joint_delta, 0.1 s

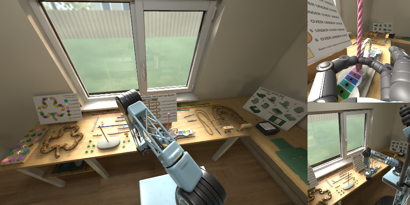R joints -30 67 -1 127 -88 87 -77, 548 -44 77, 46 -89 -3, -89 -46 0, 0, tips 0 -13 158, 30 94 176, 0 9 160, -30 95 177. Torso joints 505. Base. Camera 23 188 906, 75 -14 -65, -19 -98 0

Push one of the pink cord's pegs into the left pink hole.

R500501500499500500500500t500515490m500475482r500501499 B500500500
